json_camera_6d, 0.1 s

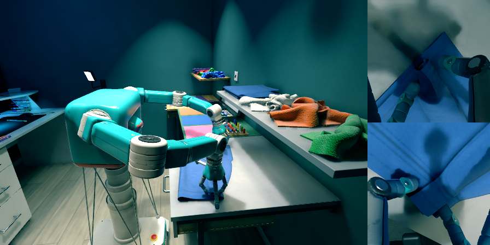R 119 277 772, 3 94 34, 100 -3 -2, 35, tips 0 -25 123, 95 0 109, 0 23 123, -95 0 109. L 237 128 1178, 29 90 32, 96 -27 -10, 34, tips 0 24 123, 96 0 109, 0 -24 123, -96 0 109. Base. Camera 1298, -3 -94 -33
{"right": {"position": [0.119, 0.277, 0.772], "rotation": [0.008, -0.335, 0.942, 1.000, -0.025, -0.017], "gripper": 0.035, "thumb": [0.000, -0.025, 0.123], "index": [0.095, 0.000, 0.109], "middle": [0.000, 0.023, 0.123], "ring": [-0.095, 0.000, 0.109]}, "left": {"position": [0.237, 0.128, 1.178], "rotation": [0.004, -0.335, 0.942, 0.958, -0.268, -0.100], "gripper": 0.034, "thumb": [0.000, 0.024, 0.123], "index": [0.096, 0.000, 0.109], "middle": [0.000, -0.024, 0.123], "ring": [-0.096, 0.000, 0.109]}, "base": [0.000, 0.000, 0.000]}

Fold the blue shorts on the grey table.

{"right": {"position": [0.124, 0.277, 0.773], "rotation": [0.007, -0.336, 0.942, 0.999, -0.027, -0.017], "gripper": 0.034, "thumb": [0.000, -0.024, 0.123], "index": [0.096, 0.000, 0.108], "middle": [0.000, 0.024, 0.124], "ring": [-0.096, 0.000, 0.108]}, "left": {"position": [0.242, 0.127, 1.177], "rotation": [0.004, -0.334, 0.942, 0.958, -0.268, -0.099], "gripper": 0.034, "thumb": [0.000, 0.024, 0.123], "index": [0.096, 0.000, 0.109], "middle": [0.000, -0.024, 0.123], "ring": [-0.096, 0.000, 0.109]}, "base": [0.000, 0.000, 0.000]}
